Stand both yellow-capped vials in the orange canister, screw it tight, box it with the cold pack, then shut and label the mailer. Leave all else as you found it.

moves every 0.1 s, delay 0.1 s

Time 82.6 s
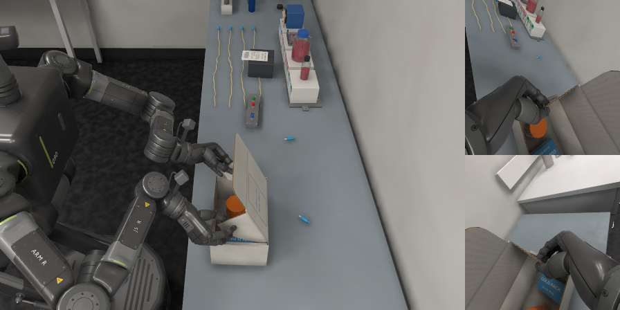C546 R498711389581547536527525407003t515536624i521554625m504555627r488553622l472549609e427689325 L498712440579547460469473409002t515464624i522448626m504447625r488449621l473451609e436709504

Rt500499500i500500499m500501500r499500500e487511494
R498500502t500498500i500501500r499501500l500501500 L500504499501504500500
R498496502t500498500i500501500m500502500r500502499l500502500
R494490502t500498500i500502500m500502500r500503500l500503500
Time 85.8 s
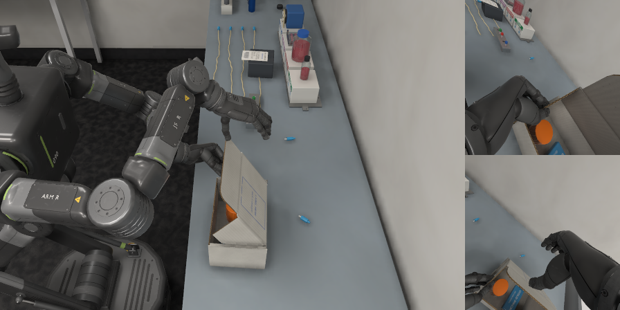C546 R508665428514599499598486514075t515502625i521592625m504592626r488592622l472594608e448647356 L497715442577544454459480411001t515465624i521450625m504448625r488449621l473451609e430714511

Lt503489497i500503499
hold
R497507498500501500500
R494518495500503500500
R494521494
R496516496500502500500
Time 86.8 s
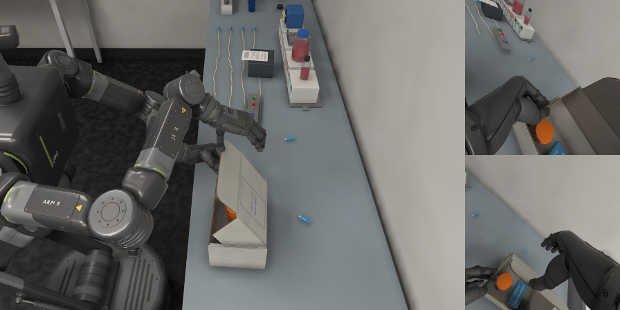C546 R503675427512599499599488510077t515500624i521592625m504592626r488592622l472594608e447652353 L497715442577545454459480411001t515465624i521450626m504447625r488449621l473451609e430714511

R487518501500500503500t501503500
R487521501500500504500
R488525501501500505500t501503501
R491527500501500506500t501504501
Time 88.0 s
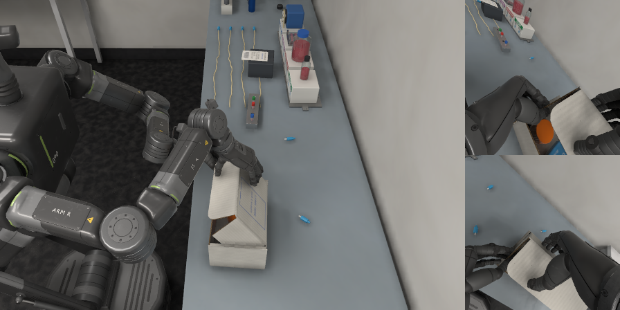C546 R503702425480598502598520510080t517498624i521595625m504593625r488591622l472593608e448666354 L497715442577545454459480411001t515465624i521449626m504447625r488449621l473451609e430714511

R515510491501499510500 L495497501i500499500l500499500e494509497
R507506495500500505500t498510501i500497500 L493497501t500502500i500499500m500498500r500498500l500498500e493510497
Rt497508500 L488493503t500502500i500498500m500497500r500497500l500497500e492510497
Rt497506500i500499500 L482489504t500503499i500496500m500496500r500496500l500495500e488512497
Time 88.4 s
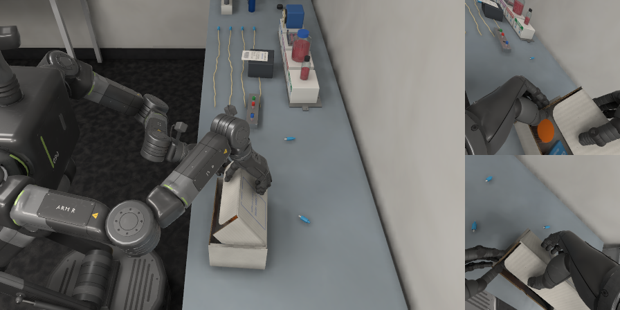C546 R507705422469595502595530511073t518502625i521591625m504591625r488588622l472590609e449667358 L495714442577545454458480411007t515468625i521447626m504445625r488447621l473449609e427717510

R498502498500500496500t497504500 L477486513t500509499i500487500m500490500r500492500l499485501e481517500
R496504499499500492500t497502500i500499500m500501500 L476485526t500512499i500484500m500487500r500487500l500481500e472521506
R492509499498500487500i500500501 L483489543t500507500r500488500e470517523
R488514500498500483500t498501500i500501500e492509478 L494494554t500501501r500491500e472504542
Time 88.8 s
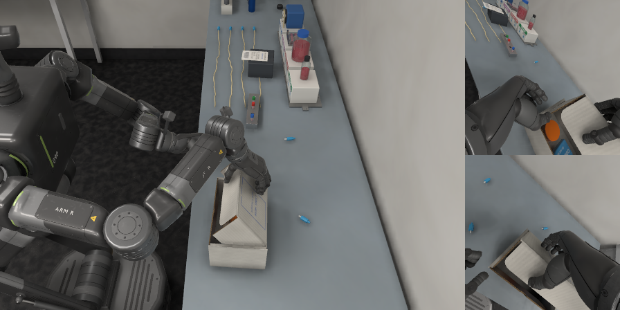C546 R507706422476597502597524510074t517502624i521591625m504591625r488588622l472590609e449667356 L487709449576545454458479411029t514478624i521434626m504434625r488436621l472433610e421723510

R486518500498500480500 L502495556t501497501i500499500l500497500e478492550
R486518500498500480500t499503501i500499500 L504491553e480486548
R488518501499499482500t499505501 L502491535l500499500e487489531
R489517500499499484500 L501495516e494494514
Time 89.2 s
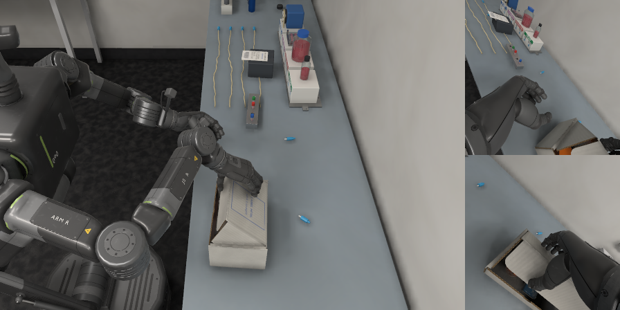C546 R503712422503600499599497510078t516500624i521593625m504592625r488588622l472590609e446671348 L487706471577545454458480411030t515476625i521431626m504431625r488430621l473428610e411722528

R489517500499500485500t500510501i500496501m500499500 L500499502
R489516500499500487500t501508500i500496500
R488511500500500495500t500503500i500498500m500499500
R486505500500499505500t500497500i500499500m500499500
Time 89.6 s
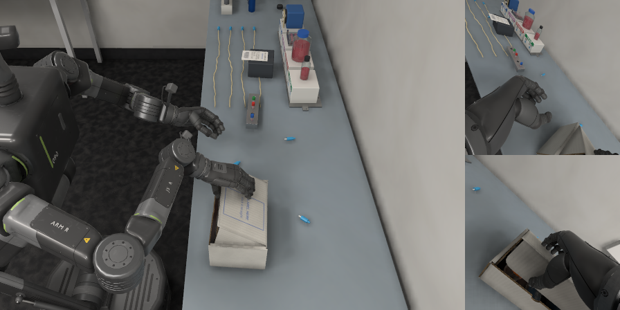C546 R500717423523597498597478510076t516503625i521595625m504594625r488588622l472590609e443677344 L487706473577545454458480411029t515475625i521431626m504431625r488430621l473428609e409720532

R487502500501500513500t499496500i500499500m500498500r500501500l500501500
R491503499501500517500m500498500
R493505500501500518500t500501500
R494506500501500517500t500501500i500498501
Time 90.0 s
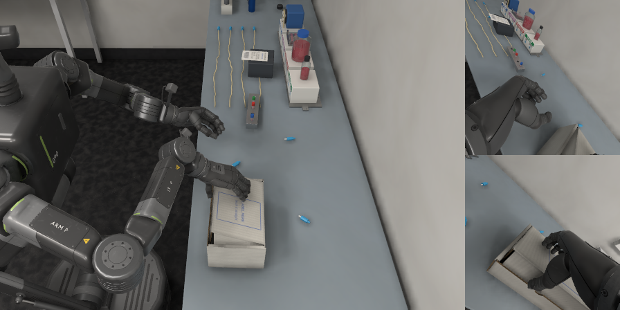C546 R495718423507600500599493510083t516498625i521596625m504597625r488589622l472591609e443677344 L487706473577545454458480411029t515475625i521431626m504431625r488430621l473428609e409720532

R495507500501500515500t500501500m500495501e503496505
R496506499501500513500m500494501
R496506500501500510500m500493501
R496506500500500506500m500494501
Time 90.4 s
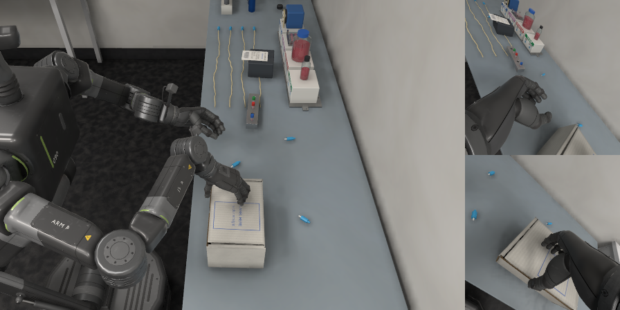C546 R494720423489599501599511510080t516499625i521594626m504595625r488589622l472591609e444675346 L487706473577545454458480411029t515475625i521431626m504431625r488430621l473428609e410720532

R497505500500500504500
Rm500496501
hold
hold
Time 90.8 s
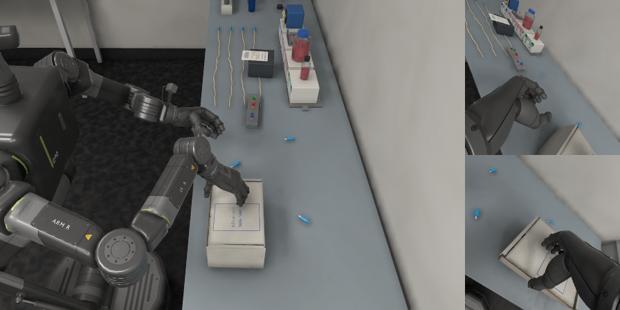C546 R493721423486599501598514510079t516499625i521594626m503593625r488589622l472591609e445675347 L487706473577545454458480411029t515475625i521431626m504431625r488430621l473428609e410720532

Rm501496500
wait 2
Rm500498501 L499499499
Rm500499501
Rm500500501
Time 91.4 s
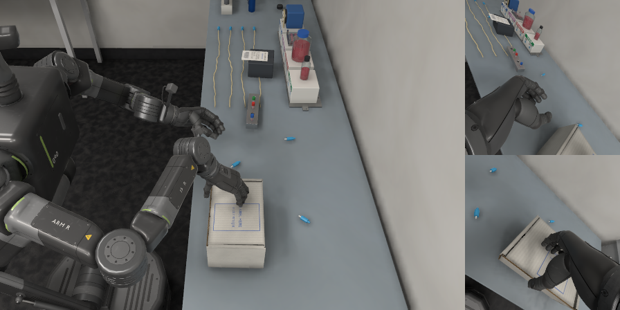C546 R493721423486599501598514510078t516499625i521595626m504591625r488589622l472591609e444676347 L487706473577545454458480411029t515475625i521431626m504431625r488430621l473428609e409720532

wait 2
R498491500m500501501
R498479500
R499471500m500503500r500502500l500501500
R499473500r500506500l500505498
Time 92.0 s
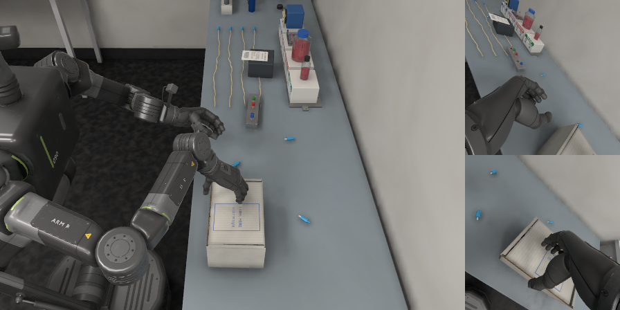C546 R493716423485599501598515510079t516499625i521594626m504592626r488589622l472591609e445674347 L487706473577545454458480411029t515475625i521431626m504431625r488430621l473428609e410720531

R499483500t499500500r500506500l500506498
hold
Rl500502499
hold
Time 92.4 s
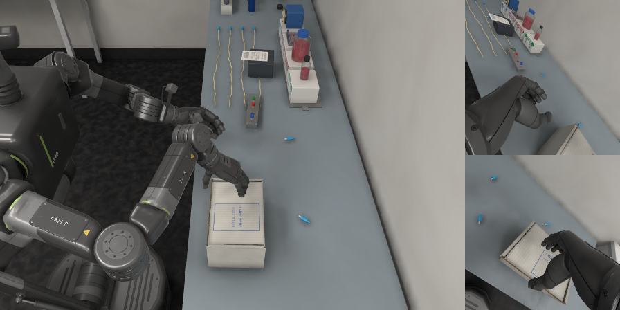C546 R493711423484599501598516510080t515499625i521594626m504594626r487595622l472596606e445671347 L487706473577545454458480411029t515475625i521431626m504431625r488430621l473428609e410720531

hold
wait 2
R498498499
hold
hold
